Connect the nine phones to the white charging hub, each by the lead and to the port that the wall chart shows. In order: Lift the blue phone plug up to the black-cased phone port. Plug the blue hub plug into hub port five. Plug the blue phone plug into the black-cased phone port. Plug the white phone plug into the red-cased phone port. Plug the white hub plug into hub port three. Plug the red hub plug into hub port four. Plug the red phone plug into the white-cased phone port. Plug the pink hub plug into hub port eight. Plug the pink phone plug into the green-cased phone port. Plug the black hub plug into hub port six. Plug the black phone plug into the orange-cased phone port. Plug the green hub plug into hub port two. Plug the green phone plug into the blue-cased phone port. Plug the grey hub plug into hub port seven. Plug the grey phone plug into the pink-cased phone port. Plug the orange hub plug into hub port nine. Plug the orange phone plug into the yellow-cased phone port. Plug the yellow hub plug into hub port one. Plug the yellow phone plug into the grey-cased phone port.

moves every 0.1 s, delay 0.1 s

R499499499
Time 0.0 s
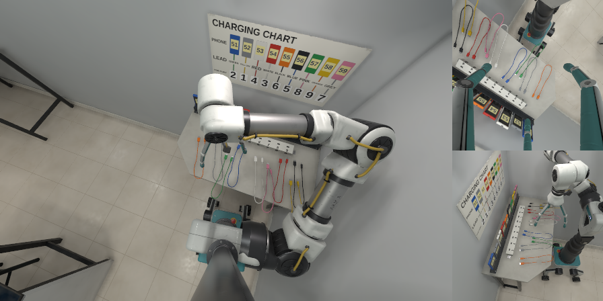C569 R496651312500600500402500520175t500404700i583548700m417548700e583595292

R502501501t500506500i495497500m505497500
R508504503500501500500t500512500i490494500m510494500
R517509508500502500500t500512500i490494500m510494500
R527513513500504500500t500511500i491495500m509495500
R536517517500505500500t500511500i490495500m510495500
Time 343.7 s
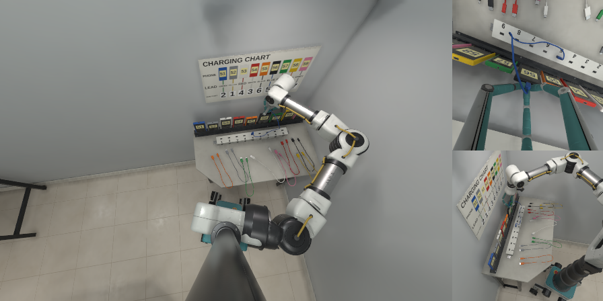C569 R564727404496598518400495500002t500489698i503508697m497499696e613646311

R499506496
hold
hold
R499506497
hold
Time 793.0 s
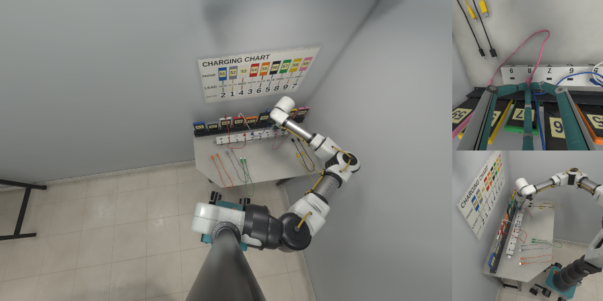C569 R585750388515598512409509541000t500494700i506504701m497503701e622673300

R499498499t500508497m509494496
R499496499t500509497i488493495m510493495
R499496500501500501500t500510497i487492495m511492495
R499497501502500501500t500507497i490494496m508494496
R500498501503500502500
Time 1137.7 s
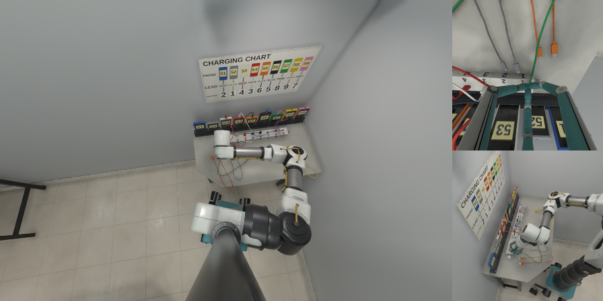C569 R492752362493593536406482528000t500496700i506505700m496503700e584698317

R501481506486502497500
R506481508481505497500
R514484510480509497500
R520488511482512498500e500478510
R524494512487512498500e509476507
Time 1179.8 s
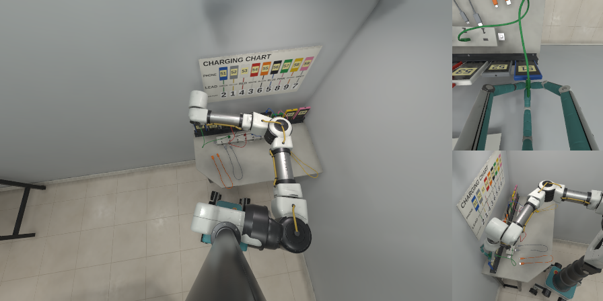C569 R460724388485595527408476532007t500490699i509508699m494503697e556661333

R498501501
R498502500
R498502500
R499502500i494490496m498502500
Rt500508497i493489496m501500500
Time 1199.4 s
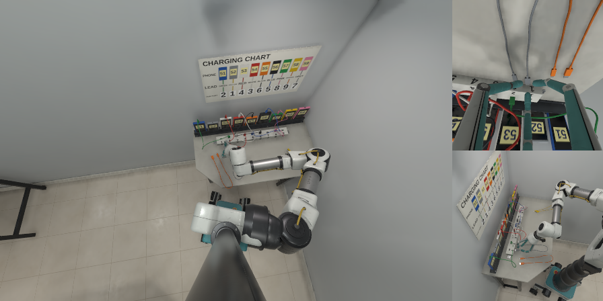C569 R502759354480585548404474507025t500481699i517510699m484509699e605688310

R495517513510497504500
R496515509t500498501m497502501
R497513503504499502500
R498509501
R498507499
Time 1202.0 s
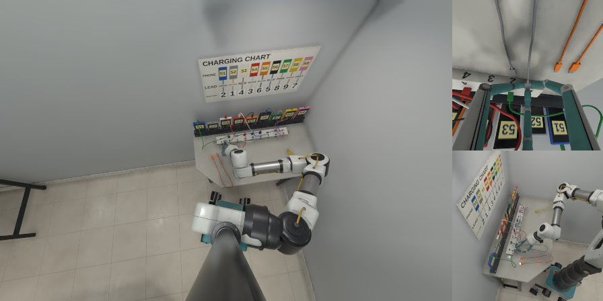C569 R500760359475579556405469501013t500486698i513508699m492505697e607693306

R502497491498501499500e503494501
R505495482495503498500
R510493470492505496500
R514492462490508496500
R521490462488512496500
R528489467486516497500
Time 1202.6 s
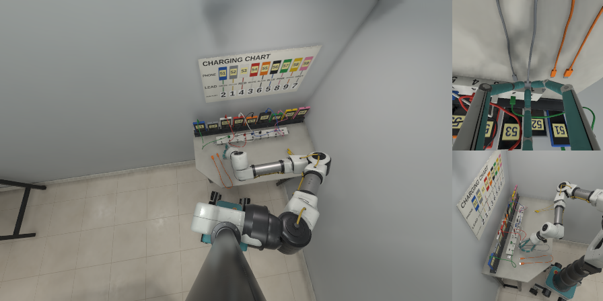C569 R503758351480583551404472508013t500486698i513508699m492505697e608691306

R534487474485519498500e515487494
R538487478485522498500i496495499m501499500e517486492
R539487480487523498500t500504499i495494498e518486491
R536488482488522498500i496495498e516497486
R530491487491517498500t500503500i498496499m499501501e509528474
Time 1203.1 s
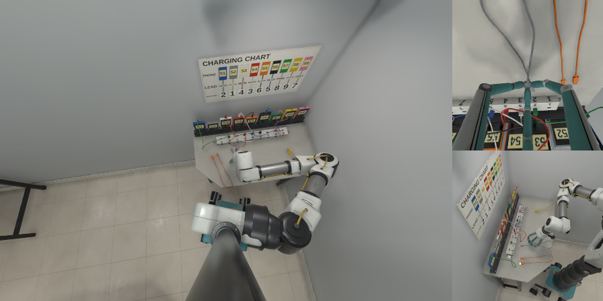C569 R521754337496593535412480543012t500486699i512508699m493504697e615687302

R525495492494513498500e501557461
R522498495496510498500e493570455
R522499496497510499500i497495499e489563456
R528499497498511499500t500506498i495494498m502498499e490553454
R537501498499513499500i493493497m503498498e496542451
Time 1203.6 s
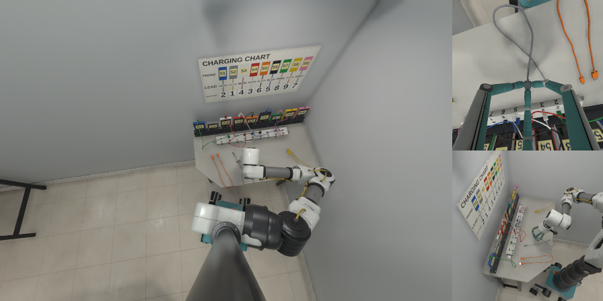C569 R532752334502596527420485559013t500486699i513508699m492505698e613707289

R546502499499514499500t500507498m504498498e506527453
R549503499499515499500i492492497e517509460
R550502500499515499500t500506498i494493497m501500500e530487469
R548502501500514499500t500503499i497494498m497501501e540468476
R549502503500508499500e547454476
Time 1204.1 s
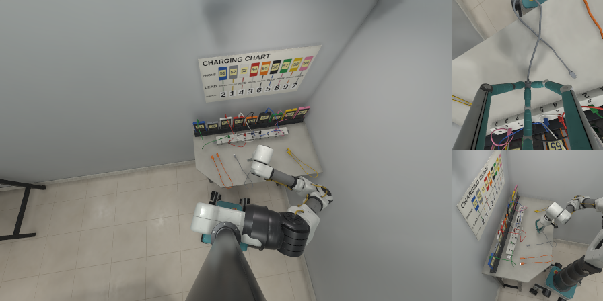C569 R551753333507597523434487574009t500487699i512508699m496503696e617717271

R549503505501499499500t500504499i497494499m498501501e546452470
R549503507502490499500
R548503508502484499500e535462457
R541502515505482499500e526471461
R530502523509481499500
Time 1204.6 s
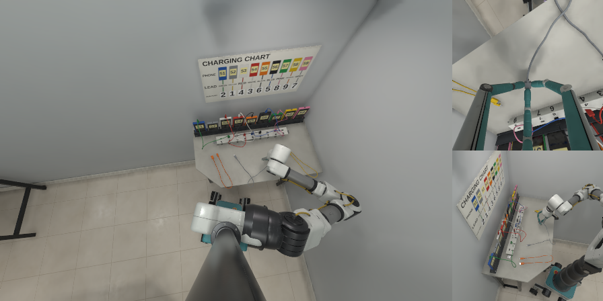C569 R572755336508596525432487572012t500486699i513508700m493504697e634699259

R518501533514482498500
R508500540517483498500
R502500544517485498500
R499500544516488498500
R498500542514492499500i494494497m501499500
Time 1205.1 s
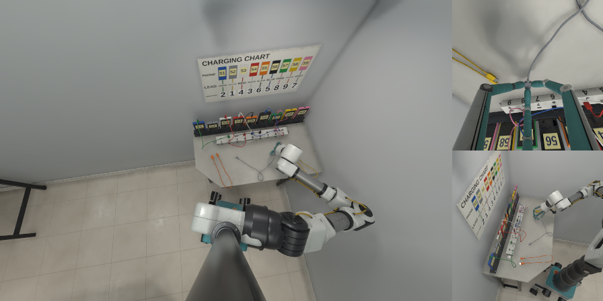C569 R580755352501590543416478549012t500486699i513508700m493504697e638694251

R498500539512496500500i493493497m502499500
R497500538510498500500i494494497m501500500
R497501538509498500500t500504499i496494498m499501500
R497501537509498500500
R497502535508498500500
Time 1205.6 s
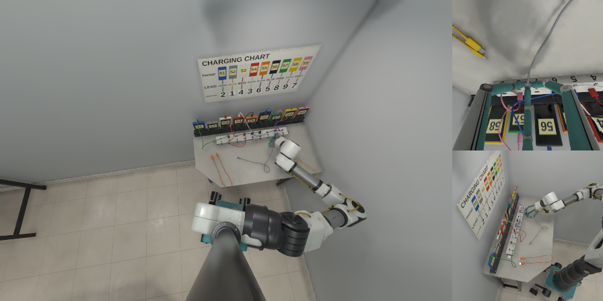C569 R579756370498582558412471538011t500486699i512508699m494504697e634700255

R497503527507499500500
R498505518
R499507509
R499506504i495497498
hold
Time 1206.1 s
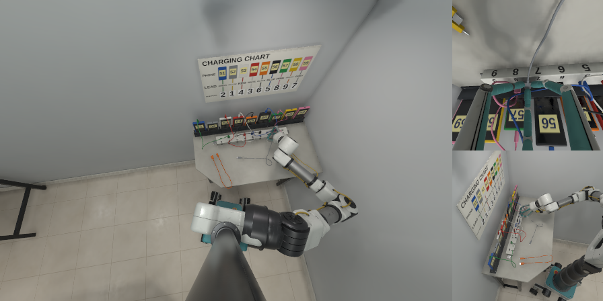C569 R579757382497577564411468534012t500486699i512508699m493504698e631705259

R498501500
hold
hold
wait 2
Rt500501500i499497500m497502501
Rt500496500i504499500m492504501
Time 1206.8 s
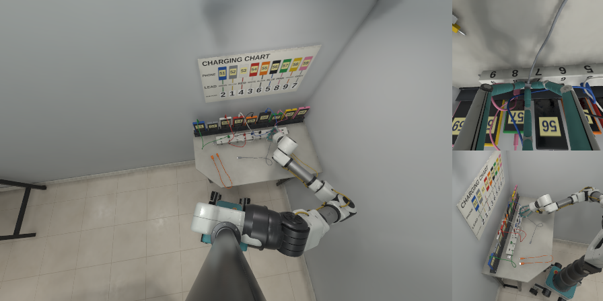C569 R579759382497576564411468534011t500486699i511509699m493504698e630705259

Rt500494500i506501500m491505501
Rt500495500i506501500m493504501
Rt500496500i503501500
Rt500497501
R499497497
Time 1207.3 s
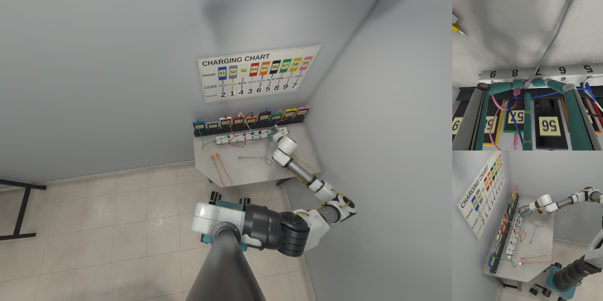C569 R579759382497576564411468534026t500480699i517510699m483510699e630705259

R500495495501500500500
R500496491503500501500
R499497488506500501500
R499499485508500501500t500501499
R499500484508500500500
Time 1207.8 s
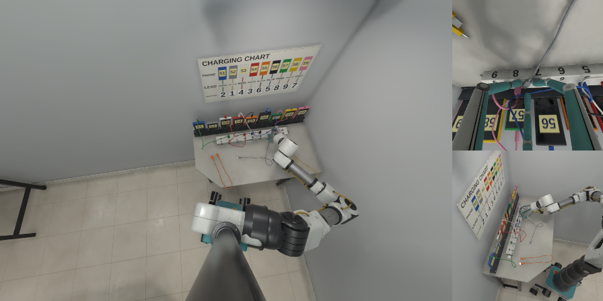C569 R579758380497574567412466533028t500479700i517510699m483510699e632705254

R499500485508500500500t500501500
R499500488507500500500
R499499492
R498499496
hold
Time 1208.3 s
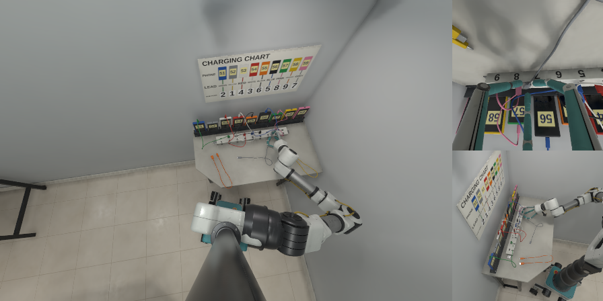C569 R579758375496567574412463529027t500480700i517510699m483510699e632705247

hold
hold
R497500499501503500500t500502500
R496501498502506499500t500505500i496498500m504498500
R494503497504510499500t500505500
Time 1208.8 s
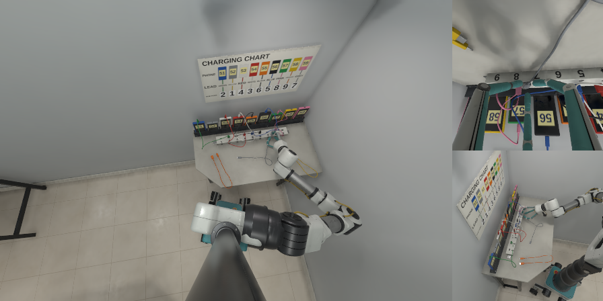C569 R579758375497566575412463530026t500481700i517510699m483510699e632706246

R494503497505512499500t500504500m504498500
R493504497506514499500t500504499i496498499m504498499
R494503497507514499500t500511496i487493495m513492495
R494504497507514499500t500502500i499499500m501499500
R494504497507513499500t500496501i503502502m496502502e479523498
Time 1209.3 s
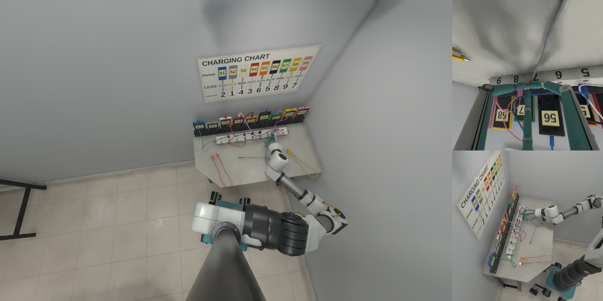C569 R578759374512560579419461543001t500493697i506503696m494503696e624717246

R495505499505510499500
R497506500503506499500t500497501
R499505500
R499504500
hold
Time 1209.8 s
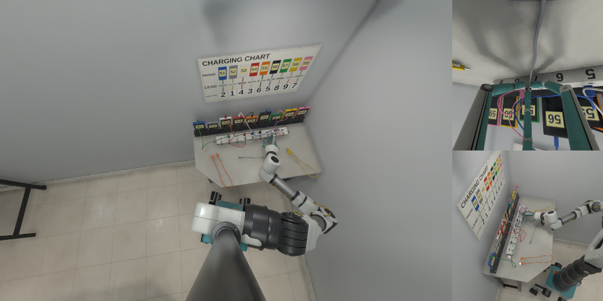C569 R578762374522556580423459549015t500486700i511507699m488507699e618724246

hold
hold
hold
R498498500
R497498500t500503500i498499500m502499500
Rt500506500i496498500m504498500
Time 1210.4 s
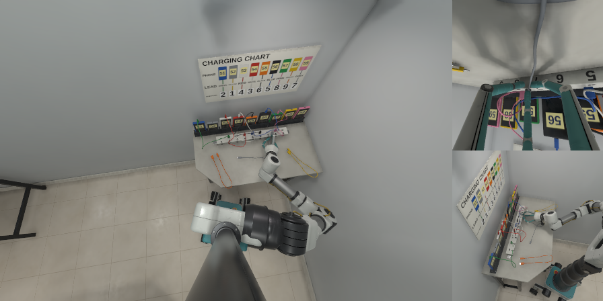C569 R578762374522556580423459549015t500486700i511507699m488507699e617724246

Rt500506500i496498500
Rt500506500i496498500m504498500
Rt500506500i496498500m504497500
Rt500506500i496497500m505497500
Rt500507499i495497499m506497499
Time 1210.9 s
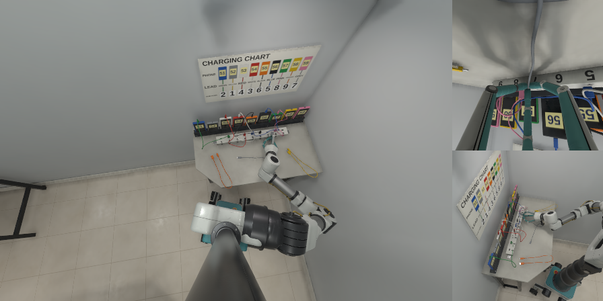C569 R577762375522556580423459549004t500494700i507505700m492505700e617724246

Rt500504499i494496499m507496499
Ri498498499
Rt500506498i495496498m506496498
Rt500511496i490493496m511493495
Rt500515494i485490493m516490492
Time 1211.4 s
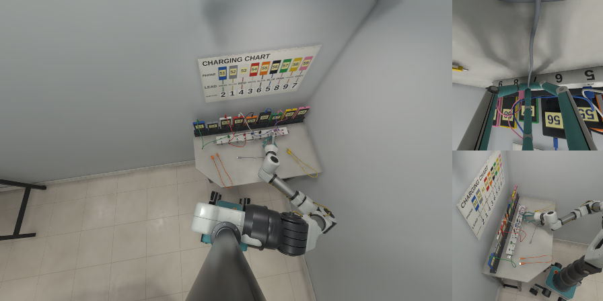C569 R577762375522556580423459549002t500495701i507505701m493505701e617724246

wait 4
R498498499
R498497498
R498494497499500500500
R498490495495499501500
R498486494490498502500
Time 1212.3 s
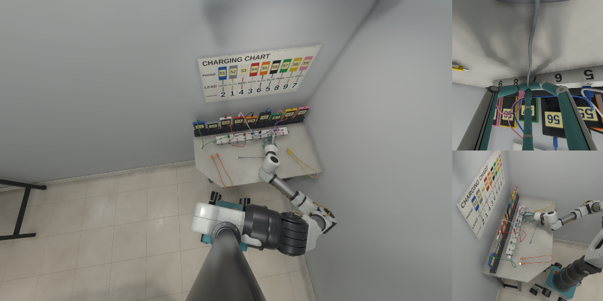C569 R577761374522556580423459549001t500496701i506505700m493505701e617724246

R498483493483495504500
R498482492478494505500
R498482492477493505500
R497484492479494504500
R497489494486496503500
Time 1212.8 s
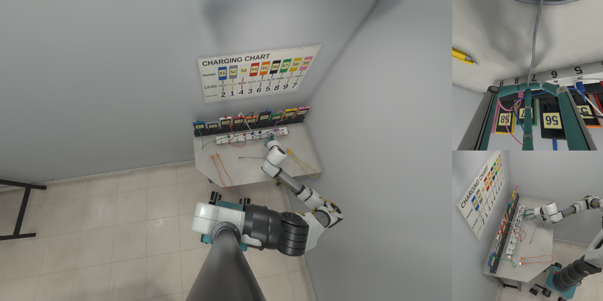C569 R576756371513574566422467553001t500496701i506505700m494505701e622717254

hold
hold
hold
hold
hold
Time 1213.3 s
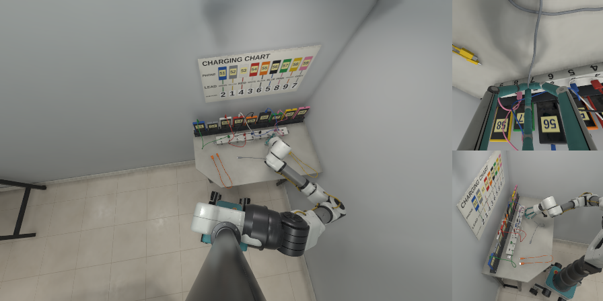C569 R576755368509582557421471554001t500496701i506505700m494505701e624714258

hold
R499498500493498500500t500516493i484489492m517489491
R499496502485497500500t500517493i483488492m518488491
R500494504477495501500
R499494504473494502500
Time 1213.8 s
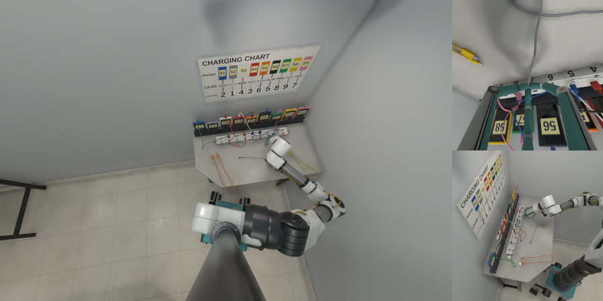C569 R575754369508585551420475555001t500496701i506505700m494505701e624713262

R498493504470493503500
R498493504469492503500e489474554
R497494507472493503500e491470550
R497496509479495502500e494469541
R497497510e497477526
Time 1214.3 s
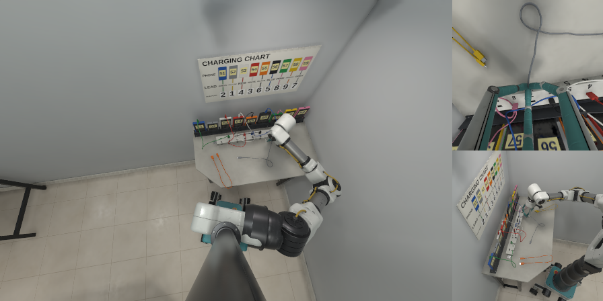C569 R575754368502599512415495553000t500496701i506505700m494505701e620704283

R497497510498499501500e502485511
R497496508506500500500e506493498
R497496507512500500500
R498497505517500500500
R498498504521500500500
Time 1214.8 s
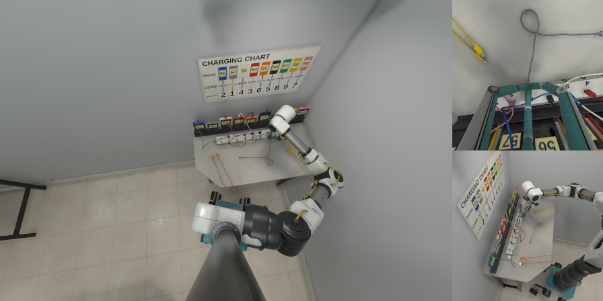C569 R574753372500600508414496551000t500496701i506505700m494505701e620698289

R498499501522500500500
R498499499521500499500
R498495498
R498491500504500500500
R498484503493501500500
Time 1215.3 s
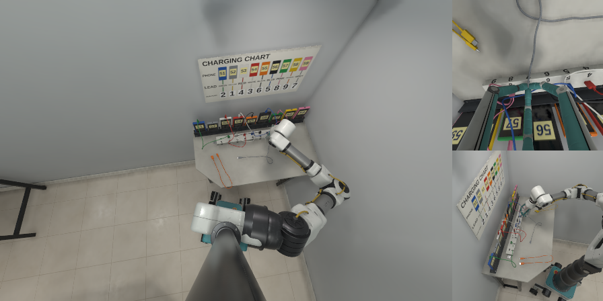C569 R574752375501593536414483548000t500496701i506505700m494505700e626701276

R498481505485501501500
R496476509480502501500
R495476513478503501500
R494481518481503500500e478476547
R494490522486501500500e482474539
